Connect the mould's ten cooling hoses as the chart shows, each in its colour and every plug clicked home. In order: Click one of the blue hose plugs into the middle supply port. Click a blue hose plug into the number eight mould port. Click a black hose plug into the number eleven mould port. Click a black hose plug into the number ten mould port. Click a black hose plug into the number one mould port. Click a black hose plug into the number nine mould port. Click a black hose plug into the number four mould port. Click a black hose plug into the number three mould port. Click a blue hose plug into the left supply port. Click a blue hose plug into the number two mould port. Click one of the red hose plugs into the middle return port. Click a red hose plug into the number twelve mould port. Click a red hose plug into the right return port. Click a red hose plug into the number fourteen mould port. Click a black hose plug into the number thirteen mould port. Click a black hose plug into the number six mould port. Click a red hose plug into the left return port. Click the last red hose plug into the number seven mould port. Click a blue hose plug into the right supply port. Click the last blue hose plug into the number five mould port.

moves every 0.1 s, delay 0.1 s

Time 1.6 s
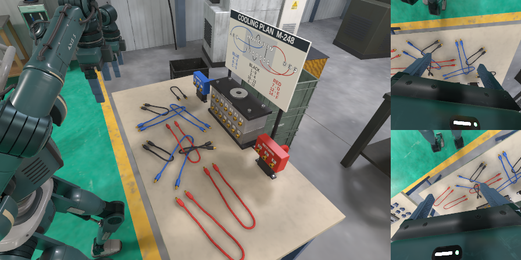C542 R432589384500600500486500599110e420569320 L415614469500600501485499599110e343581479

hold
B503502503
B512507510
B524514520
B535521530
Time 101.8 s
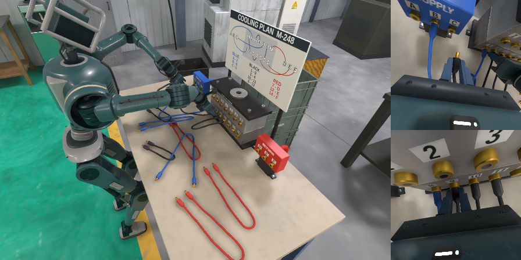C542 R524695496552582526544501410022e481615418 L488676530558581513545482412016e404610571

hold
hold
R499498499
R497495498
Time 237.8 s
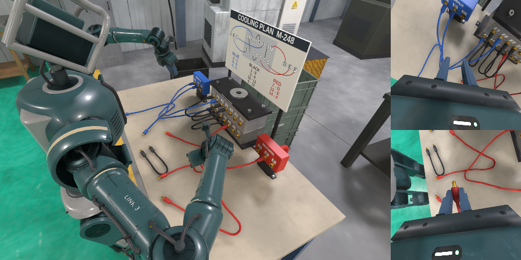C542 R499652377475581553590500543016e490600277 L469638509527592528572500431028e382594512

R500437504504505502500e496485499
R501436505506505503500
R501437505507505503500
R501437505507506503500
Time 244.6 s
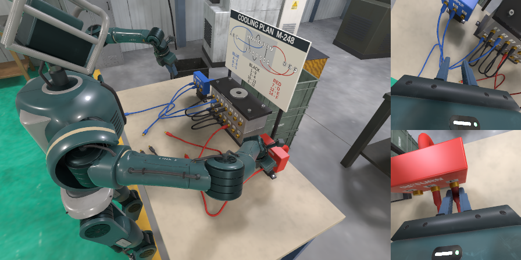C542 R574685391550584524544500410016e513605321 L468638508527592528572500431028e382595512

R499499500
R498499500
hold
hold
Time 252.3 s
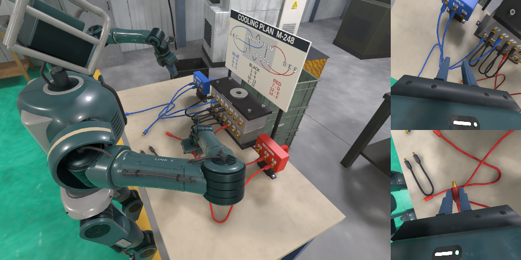C542 R495674406483586547594500534016e511597314 L469638509527592528572500431028e382595512

R511475505500519500500
R513479511501523500500
R514485515502524500500
R516491517502525500500
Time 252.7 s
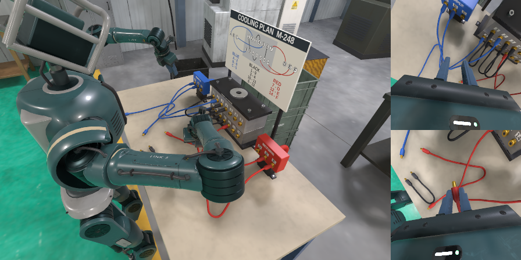C542 R500664409497586551600500506016e509590312 L469638509527592528572500431028e382595512

R518495519501525499500
R518498520501525499500
R517499520502525499500e504500526
R514500518502525499500e503500528
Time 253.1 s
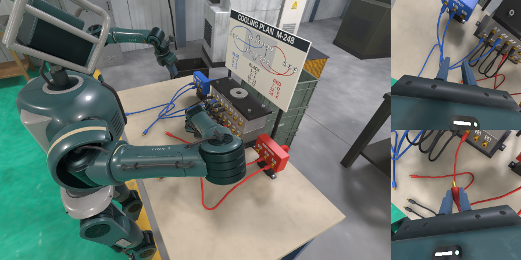C542 R507662417516585550595500470016e511588320 L469638509527592528572500431028e382595512

R510501516502525499500e502502530
R507502515501525499500
R508504515501525499500
R511508516501525499500
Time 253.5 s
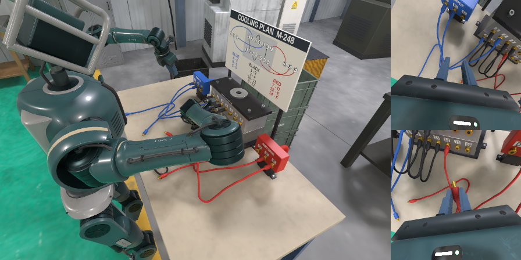C542 R512663425537583541575500434016e512590336 L469638509527592528572500431028e382595512

R517513518501524499500
R521517519501522499500
R523520518501518499500e496515531
R523522516501513499500e496516525
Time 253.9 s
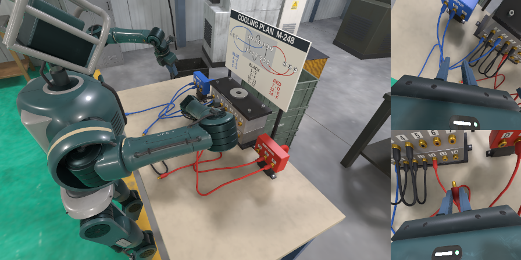C542 R520669432548583530553500415016e511595347 L469638509527592528572500431028e382595512

R521522512501507499500e497515517
R518523509500503500500
R516524508500501500500
R515524508
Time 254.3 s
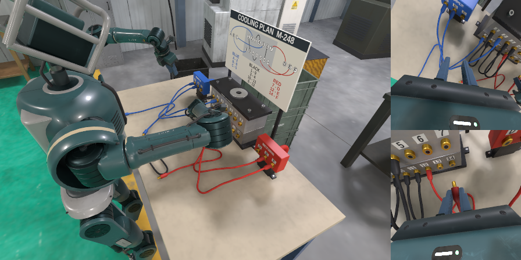C542 R528679437551582525544500410016e510601356 L469638509527592528572500431028e382595512

R515524508
R515523508
R514521507
R512518506
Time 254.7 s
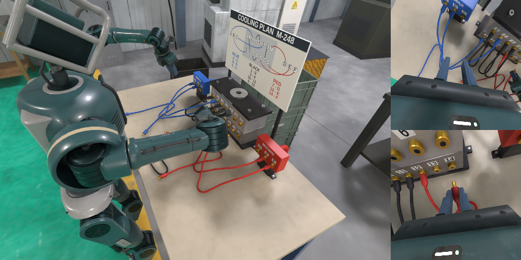C542 R535689440551582525544500410016e509609360 L469638509527592528572500431028e382595512

R509513504
R505508503
R502503502
hold
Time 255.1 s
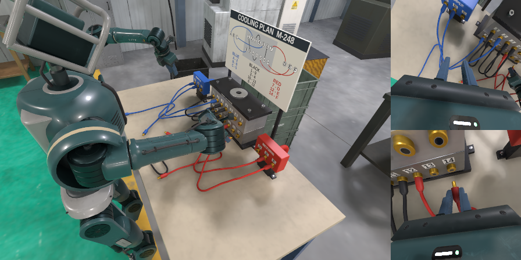C542 R538695442551582525544500410016e507614362 L469638509527592528572500431028e382595512

hold
hold
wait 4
R503500501
R507501502
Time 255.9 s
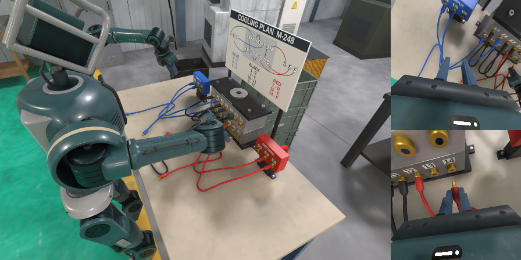C542 R539694442552582525544500410016e507614362 L469638509527592528572500431028e382595512

R509501504
R511500505
R511500506
R510500505
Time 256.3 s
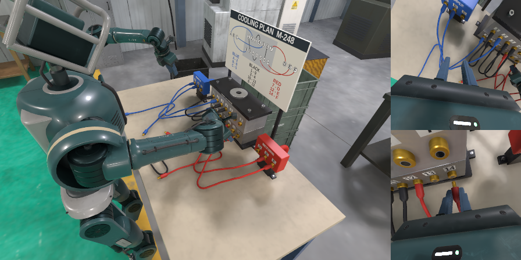C542 R544695444551582525544500410016e506616364 L469638509527592528572500431028e382595512

R508500505
R508500505
R509500505
R510500505
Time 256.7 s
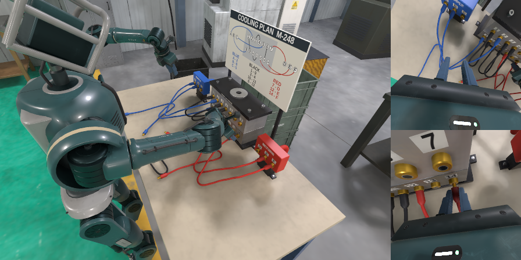C542 R547695445551582525544499410016e505617366 L468638509527592528572500431028e382595512

R509500505
R509500505
R508500504
R506500503
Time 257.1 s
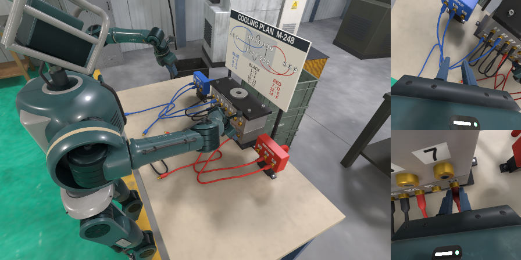C542 R548695446551583524544499410016e504618367 L468638508527592528572500431028e382595512

hold
hold
R502500501
R499500499
hold
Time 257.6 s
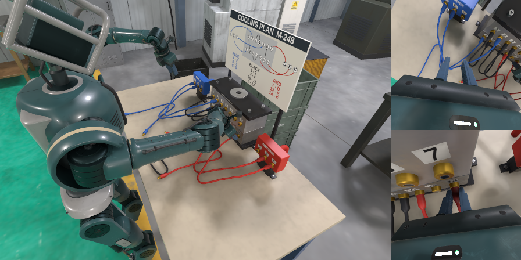C542 R548695446551582524544499410016e505618367 L469638509527592528572500431028e382595512

Re500496500
hold
hold
hold
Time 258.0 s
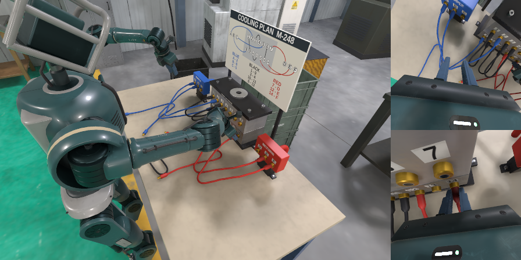C542 R548695446552582525544500410016e505617367 L469638509527592528572500431028e382595512

hold
R498500499500500500515
R498500499500500500512
hold
hold
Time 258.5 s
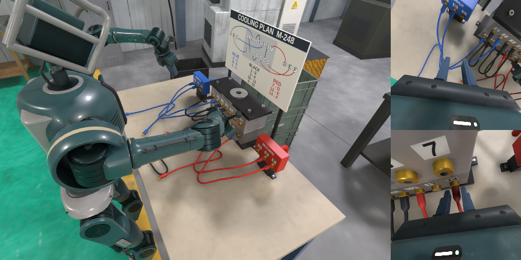C542 R547695446551582525544500410028e505617367 L469638509527592528572500431028e382595512

R500498500
R498495499
R494490497
R490484494
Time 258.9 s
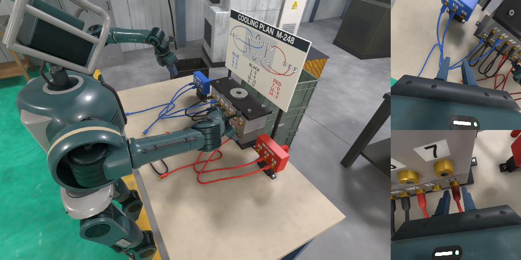C542 R547693445552582525544500410028e506615366 L469638509527592528572500431028e382595512

R487479493
R484475492
R482473491
R481471490
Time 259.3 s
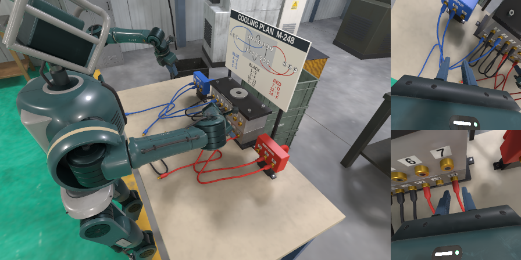C542 R541684442552582525544500410028e509607360 L469638509527592528572500431028e382595512

R480471490
R478471489e502476490
R478472489
R479472489
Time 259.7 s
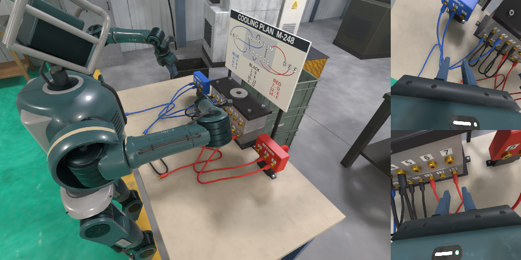C542 R533673439552582526544500410028e510600356 L469638509527592528572500431028e382595512

R484477491
R490483494
R495490498
hold
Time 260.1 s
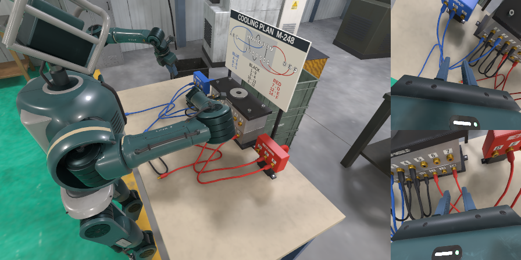C542 R526662435552582526544500410028e510592352 L469638509527592528572500431028e382595512

hold
hold
hold
hold
R500503500e499502501 L500503500e500503500
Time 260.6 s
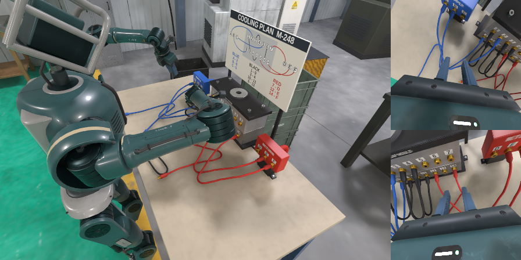C542 R525661435552582525544500410028e510592352 L469638509527592528572500431028e382595512

R500509500e499507501 L500509500e500509500
R500516500e500515501 L500516500e500516500
R500521500e500520501 L500521500e500520500
R500526500e500525501 L500526500e500523500
